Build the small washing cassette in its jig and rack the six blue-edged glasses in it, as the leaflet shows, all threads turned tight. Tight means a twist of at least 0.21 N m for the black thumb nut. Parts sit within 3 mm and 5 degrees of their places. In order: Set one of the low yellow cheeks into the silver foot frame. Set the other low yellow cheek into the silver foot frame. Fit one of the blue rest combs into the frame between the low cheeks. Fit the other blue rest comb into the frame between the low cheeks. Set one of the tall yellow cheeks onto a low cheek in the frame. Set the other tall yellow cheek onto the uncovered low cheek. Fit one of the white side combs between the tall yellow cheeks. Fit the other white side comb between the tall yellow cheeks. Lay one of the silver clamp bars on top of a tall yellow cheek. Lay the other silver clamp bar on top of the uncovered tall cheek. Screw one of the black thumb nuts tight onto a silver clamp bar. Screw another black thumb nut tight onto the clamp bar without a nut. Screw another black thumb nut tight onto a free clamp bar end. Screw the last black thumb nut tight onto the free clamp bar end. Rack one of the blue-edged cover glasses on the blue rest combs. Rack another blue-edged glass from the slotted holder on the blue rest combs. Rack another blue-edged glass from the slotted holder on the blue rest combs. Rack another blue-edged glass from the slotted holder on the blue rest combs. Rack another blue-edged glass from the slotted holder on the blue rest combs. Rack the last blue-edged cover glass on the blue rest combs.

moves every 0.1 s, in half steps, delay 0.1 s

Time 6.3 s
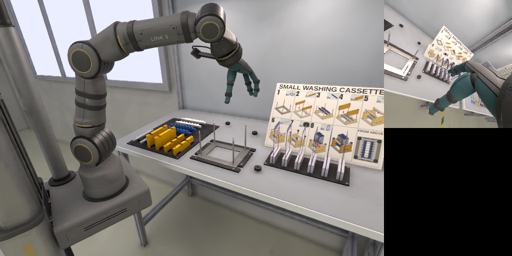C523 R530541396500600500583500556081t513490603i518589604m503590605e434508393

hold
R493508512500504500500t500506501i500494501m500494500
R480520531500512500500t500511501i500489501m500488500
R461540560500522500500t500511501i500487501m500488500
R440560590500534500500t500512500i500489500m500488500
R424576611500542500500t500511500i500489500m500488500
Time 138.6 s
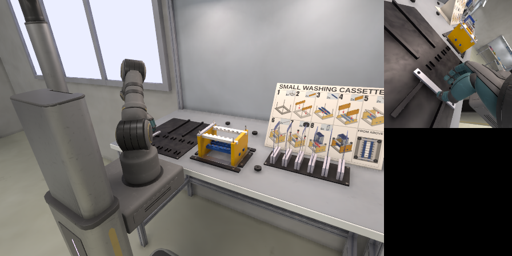C523 R434611509500600500582500443031t513518604i518561605m504561605e441527460

hold
R503498499
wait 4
R503498499
hold
hold
R503518497
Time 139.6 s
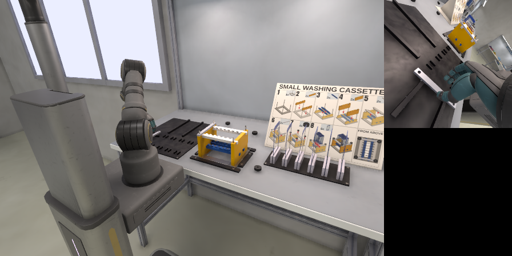C523 R434611509500600500582500443031t513518604i518561605m503561605e441527460

R503534497
R503544497
R503540499
R503528499
hold
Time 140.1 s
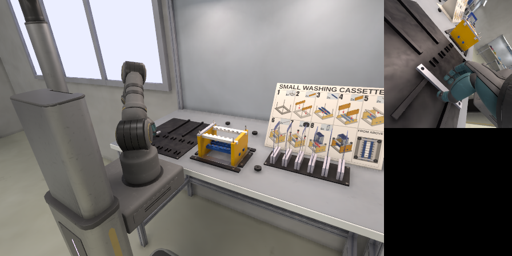C523 R434617509500600499582500443031t513518604i518561605m504561605e440529461

hold
hold
hold
Rt501505500i500494500m500494500
Rt501515500i500491501m500489500
Ri500491501m500489500
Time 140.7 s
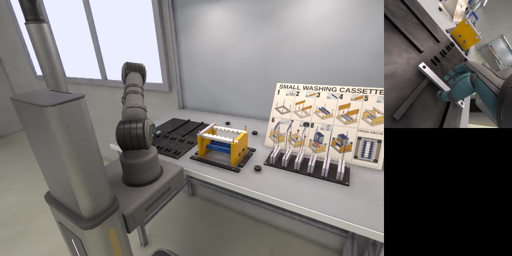C523 R434618509500600500582500443026t513520604i518558605m503558606e440530462

Ri500493500
Rt500507500m500496499
Rt500510498i500493498m500494498
Rt500515496m500492497
Rt500518494m500490496
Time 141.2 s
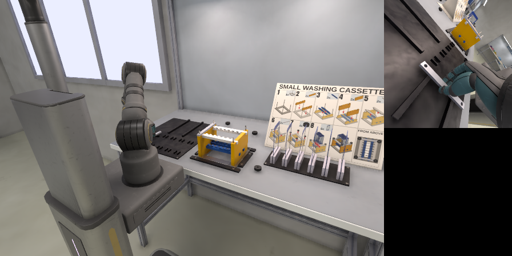C523 R434618509500600500582500443010t514529606i518552606m503551606e440530462

Rt500520492m501489495
Rm501487494
Rt499520492m501486493
hold
hold
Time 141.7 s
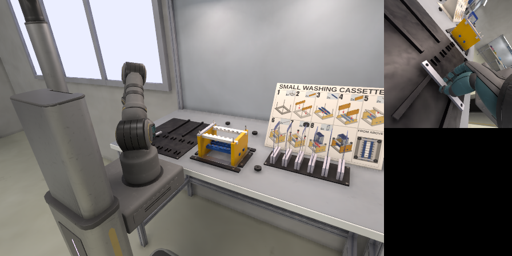C523 R434618509500600500582500443009t513530605i518552606m503550606e440530462

R503482499
R503466499
R503448499
R501440498
R500446500
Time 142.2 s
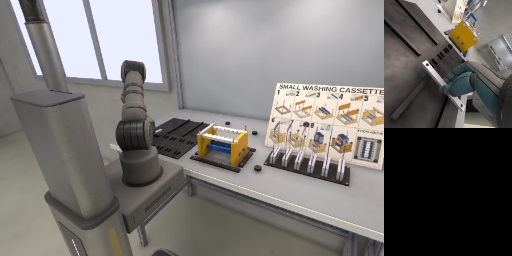C523 R434614509500600500582500443009t513530605i518552606m502550606e440528461

R500458500e509486489
hold
hold
R503494499
hold
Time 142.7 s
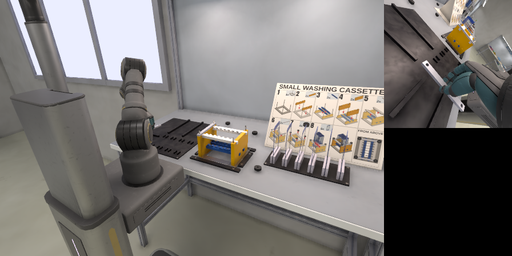C523 R434607509500600500582500443009t513530605i518553606m502550606e441526458

hold
hold
R514482493
R530466485500498500500
R566456463
R600456445500496500500
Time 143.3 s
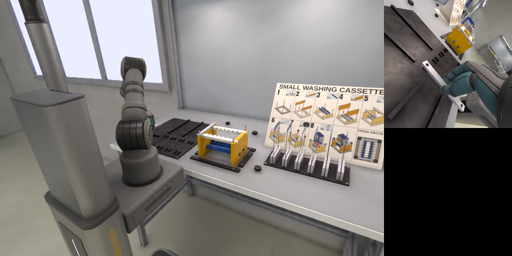C523 R435605508500600500583500444009t513530605i518553606m502550606e442524457

R628460429500496500500
R643462420500494500500
R649464416
R650464414501494498500
R650464414
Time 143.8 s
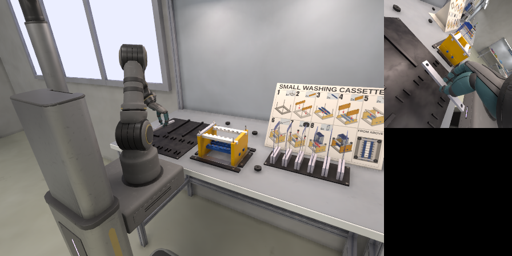C523 R458598496500600500584500446009t513530605i518553606m502550606e448513441

R650464414501494498500
R650464414
R652464415498494499500
R652464415
R652462415498494499500
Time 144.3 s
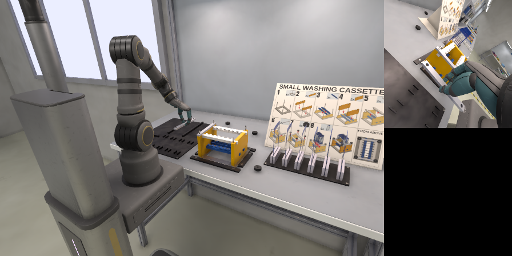C523 R486591480500600501586500449009t513530605i518553606m502550606e449507423

R650462414
R650462414501494498500
R652464415
R651464417501494498500
R648466418
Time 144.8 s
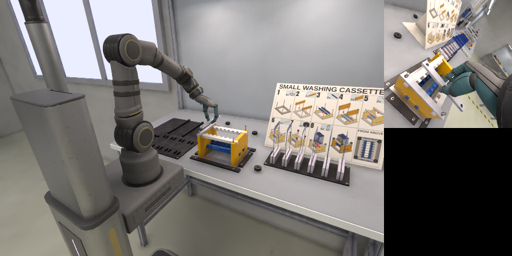C523 R515584463500600501588501452009t513530605i518553606m502550606e449506415

R640476423499494497500
R607508439
R568542462
R534554482
R515548496501500498500
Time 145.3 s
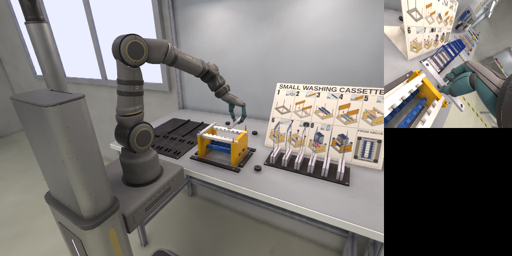C523 R539582450500600501589500455009t513530605i518553606m502550606e454506417

R505532498
R502518501
hold
hold
hold
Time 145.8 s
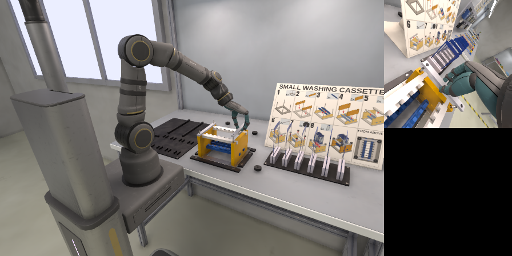C523 R540589449501600501589499455009t513530605i518553606m502550606e456507420

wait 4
R501500503
hold
hold
R500500500
R500500500
hold
hold
R500502500
R500506500500498500500
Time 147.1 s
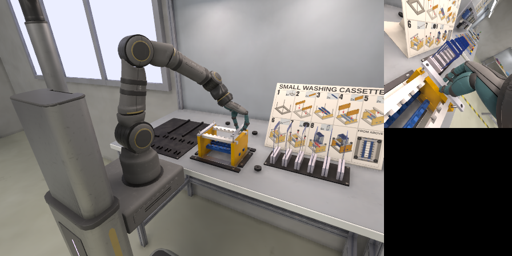C523 R540589449501600501589499455009t513530605i518553606m502550606e456507420

R501508498
R503508499
R502506501
R501504503
R498502504
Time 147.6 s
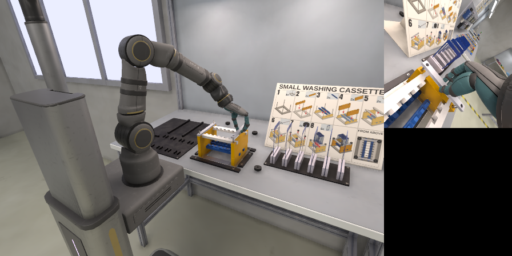C523 R540590449501600501590499456009t513530605i518553606m502550606e457507420

R497502501
R498502499
R500502496
R502502496
R504502500
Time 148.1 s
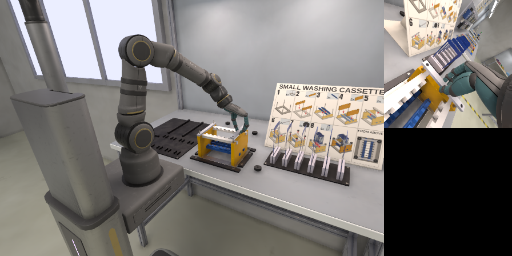C523 R540591449501600501590499456009t514530605i518553606m502550606e457507420

R504502502
R502502501
R499502502
hold
hold
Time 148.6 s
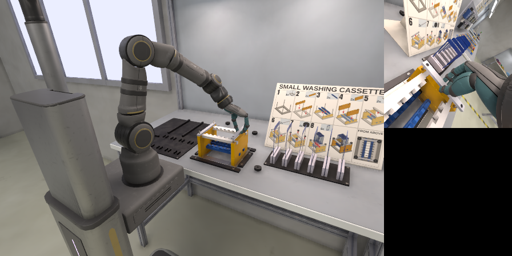C523 R540591449501600501590499455009t514530605i518553606m502550606e457507420

R502500501
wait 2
R502506501
R500512500
R503516499
R503514499
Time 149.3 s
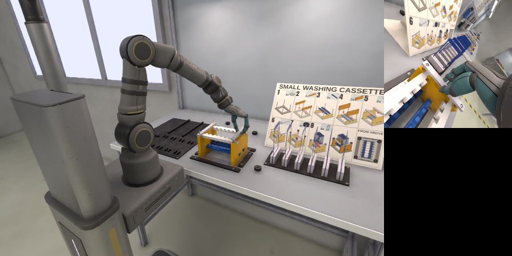C523 R540592449501600501590499456009t514530605i518553606m502550606e457507421

hold
R501504503
R499502502
R497502501
R498502499
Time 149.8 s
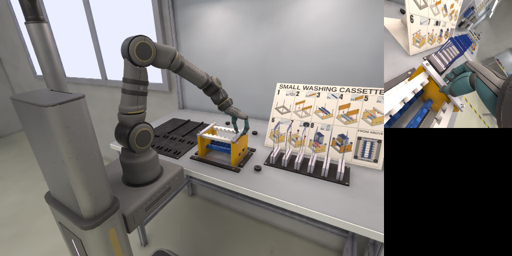C523 R540594449501600501590499455009t514530605i518553606m502550606e458508421

R499502497
R503502499
hold
R504502502
R502504501
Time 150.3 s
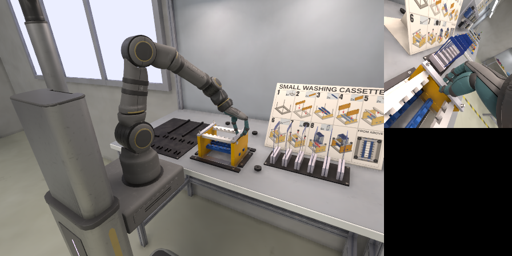C523 R540595449501600501590499456009t514530605i518553606m502550606e458508421

hold
hold
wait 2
R499502502
R499506502
hold
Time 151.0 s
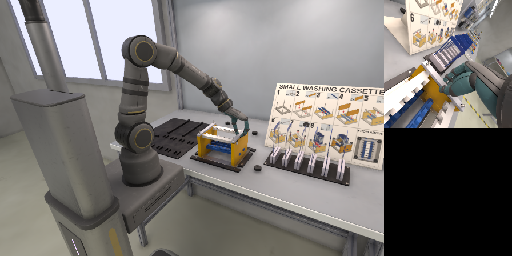C523 R540595449501600501590499456009t514530605i518553606m502550606e458508422

hold
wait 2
Rt497503499i500495499m501499500
Rt499501500i500498500
Rt500500499i500501500m500501500
Rt500500499
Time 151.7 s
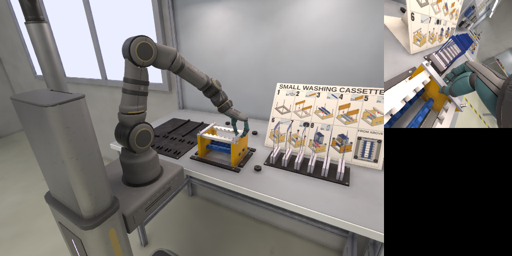C523 R540596449501600501590499455011t513529606i518553607m503551606e459508422

Rt500499499i500502499m499502499
Rt500498500i500503500m500502500
Rt500494500i500505500m500505500
Rt500490500i500508500m500509500
Rt499486499i500511499m500513499
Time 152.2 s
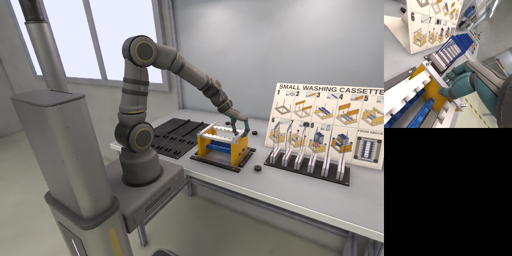C523 R540596449501600501590499456020t513525605i518558606m503555606e459508422

Rt499487499i499510499m501512499
Ri499506499
Rt500496500m501503500
hold
hold
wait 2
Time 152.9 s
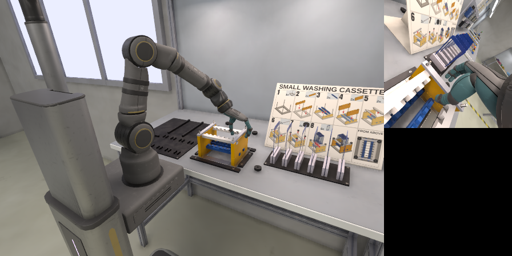C523 R540596449501600501590499456046t513510604i517568605m504568605e459508422

R500496500
R501476503500498500500
R502452512500494500500
R503436545500482500500
R501436583500466500500
R502466623500450500500
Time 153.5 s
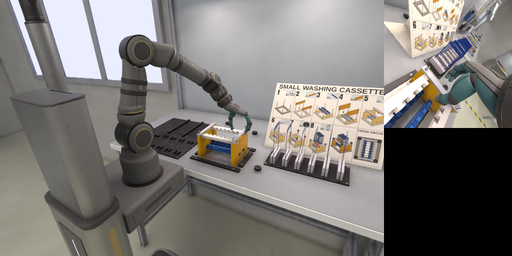C523 R540589452501600501592499460046t513510604i517568605m504568605e457507420

R502500649500440500500
R503530662499434502500
R504544669500432500500
R503550671500432500500
R503552671500432500500
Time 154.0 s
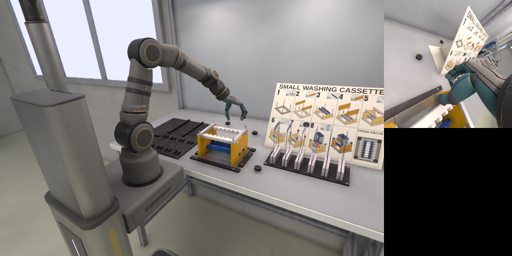C523 R541590481500600500600500498046t513510604i517568605m504568605e461510428

R503552671500432500500
R503552671500430500500
R503552671502430501500
R501552670502430501500
R502552668502432501500
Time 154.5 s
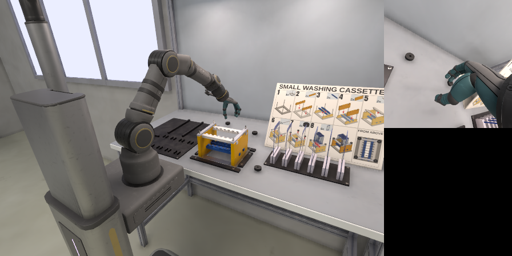C523 R541600513500600499590500543046t513510604i517568605m504568605e473520442

R503552662503434499500
R505552637503444499500
R504552608503456499500
R504546567502472501500
R505538535
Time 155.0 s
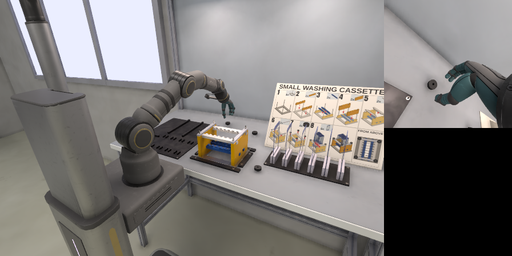C523 R541610541500600499568501574046t513510604i517568605m504568605e486542454

R503526512
R501516503
R502508501
hold
hold
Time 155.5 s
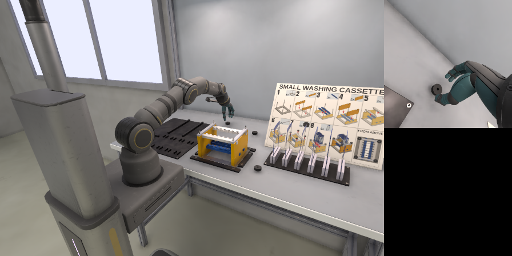C523 R542614544500600500564500576046t513510604i517568605m504568605e488549457

R501500498
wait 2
R500518500
R500534500
R500544500
R500540500
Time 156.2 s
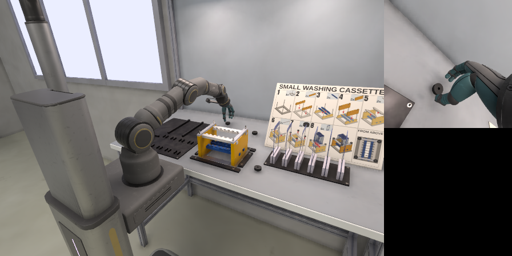C523 R542616544500600500564500576046t513510604i517568605m504568605e488550457

R500528500
hold
R501506498
hold
hold
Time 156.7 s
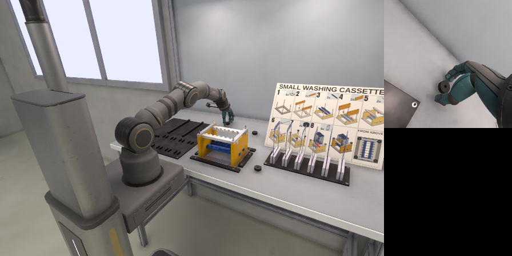C523 R542622544500600500564500576046t513510604i517568605m504568605e488553458

hold
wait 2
Rt502515500i500488500m500488500
Rt502517500
Ri500490500m500490500
hold
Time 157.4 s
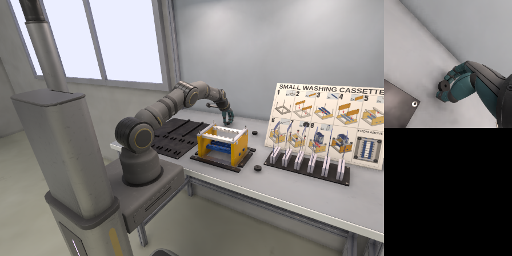C523 R542622544500600500564500576027t514520605i517560605m504560605e488553458

Rt500508500i501494500m500496500
Rt501512498i501492499m500495499
Rt501515496i500489498m500493498
Rt501515496i499488497m500493498
Rt500515496i499486496m500493497
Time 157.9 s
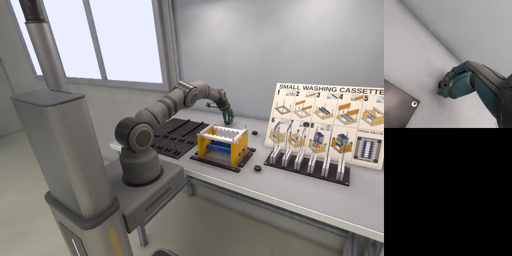C523 R542622544500600500564500576020t514524606i519558606m503556606e488553458

Ri498486496
hold
hold
R500474500
R500450500
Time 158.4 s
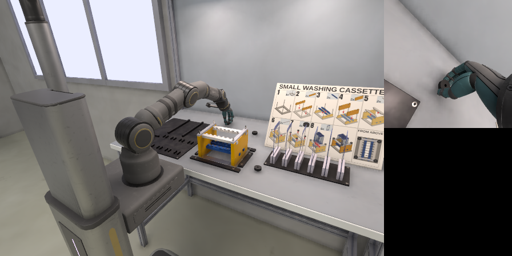C523 R542622544500600500564500576020t514524606i517557606m503555605e488553458

R500436500
R501442498
R501460498
hold
R500490500
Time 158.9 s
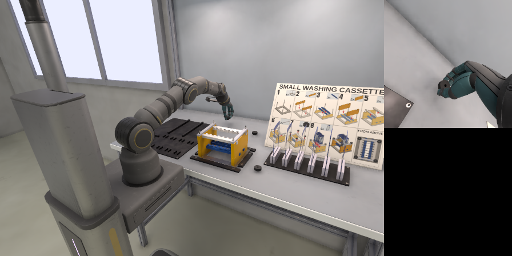C523 R542613544500600500564500576020t514523606i517556606m503555605e487549457

hold
hold
hold
R503492477500490500500e516480472
R505484452500478500500
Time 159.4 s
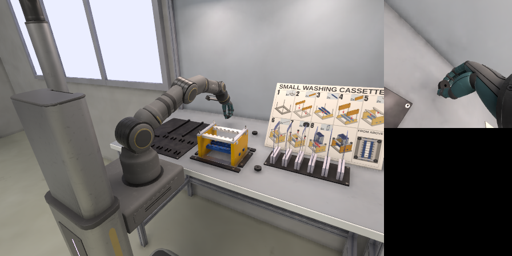C523 R542612544500600500564500576020t514523606i517556606m503555605e487548456

R510472415500458500500
R512462385500444500500
R512454364500432500500
R513446351502424501500
R513444347502420501500
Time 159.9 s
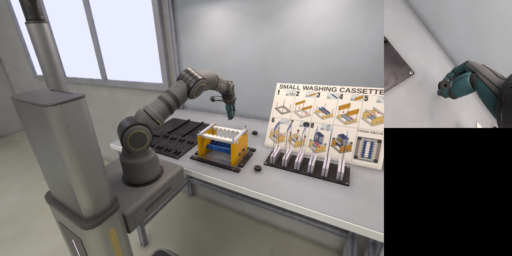C523 R544607526500600499539501592020t514523606i517556606m503555605e495539440

R514442345502420501500
R513442342502420501500
R513444342502420501500
R516444341501420503500
R516446341499420502500e512528427
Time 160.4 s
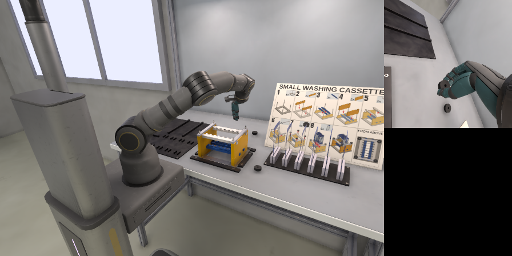C523 R546596497501600500488500599020t514523606i517556606m503555605e502538413

R517448344499422502500
R515450348499424502500
R514460365499432502500
R510472389499444502500
R505490426499462502500
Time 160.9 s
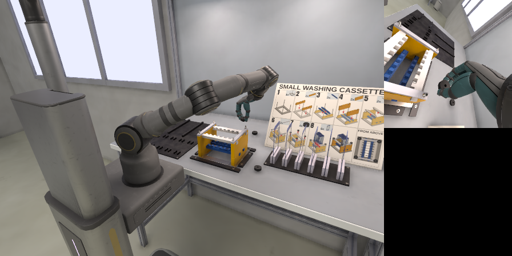C523 R549587468501600500443500582020t514523606i517556606m503555605e504542402

R502506460
R501512483
R500512496
hold
R500504500
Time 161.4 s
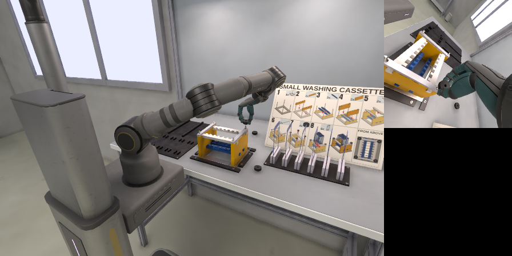C523 R549587461500600500433500574020t514523606i517556606m503555605e504544400

hold
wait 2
R499502502
R499506502
R499510502
R497510501
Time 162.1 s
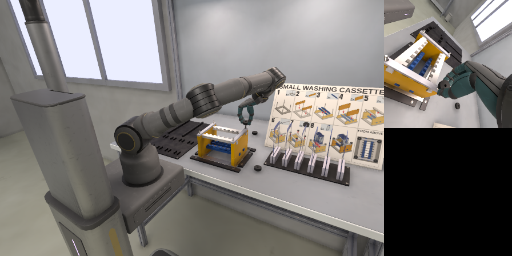C523 R549588461500600500433500574020t514523606i517556606m503555605e504544400

hold
R499504497
hold
R503502499
R504502502
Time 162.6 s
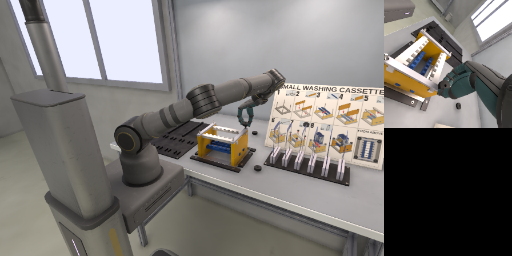C523 R549590461500600500433500574020t514523606i517556606m503555605e504544400

R503502503
R501502503
R499502502
R498504499
hold
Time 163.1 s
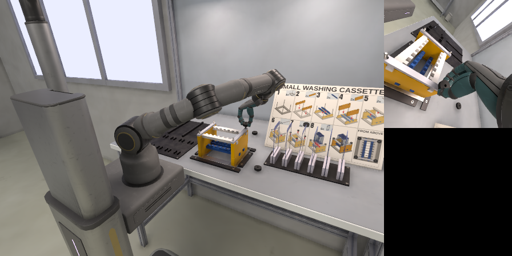C523 R549590461500600500433500574020t513523606i517556606m503555605e505544400

R500502500
hold
hold
hold
R500504500
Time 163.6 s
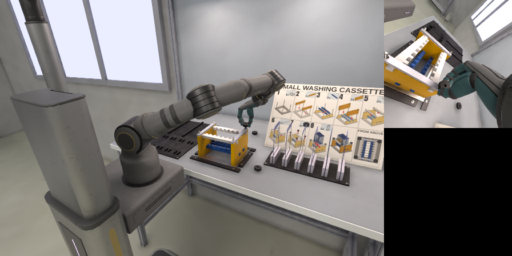C523 R549590461500600500433500574020t513523606i517556606m503555605e505544400

R500508500
R500512500
R500512500500506500500
R500508500500542500500
R498504499500586500500
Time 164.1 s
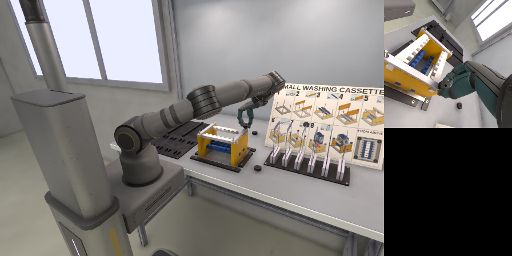C523 R549592461500600500433500574020t513523606i517556606m503555605e505545400

R498502499500622500500e430426416
R497502501500632500500
R498502499502602501500t500505498i501499499m501501500
R498502499502562501500t501509496
Rt502513495i502498498m502501500
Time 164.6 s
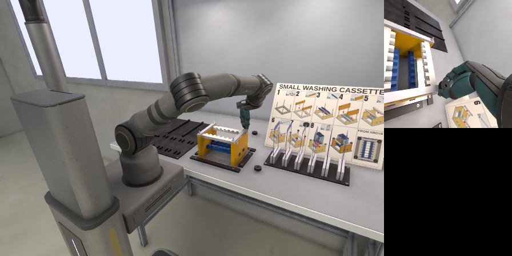C523 R549592461500600499492501600021t512523606i517556606m503556605e493533388

Rt504516494i501495498m501498500
Rt504518494i500493498m501496500
Rt505519494i498490498m500493499
Rt504515496i498492499m499494499
Rt501505499i500497500m500498499
